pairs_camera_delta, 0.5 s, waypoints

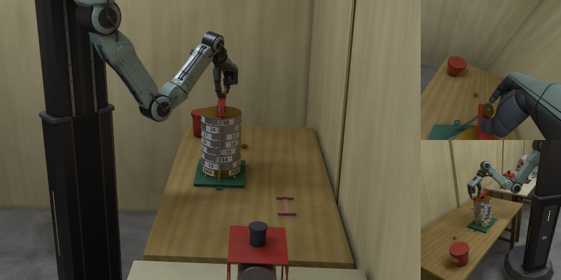R 54 -204 2408, 0 93 35, 50 -31 81, 26, tips 19 25 149, 20 87 150, 8 52 90, -13 48 80. Base. Camera 985, 0 -94 -35

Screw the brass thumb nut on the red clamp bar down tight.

position x=+0 y=+0 z=+0 grip=-25 thumb thumb_x=+0 thumb_y=+9 thumb_z=+0 index index_x=+2 index_y=-13 index_z=+0 middle middle_x=+0 middle_y=+0 middle_z=+0 ring ring_x=+0 ring_y=+0 ring_z=+0 | base forward=+0 left=+0 turn_left=+0.0
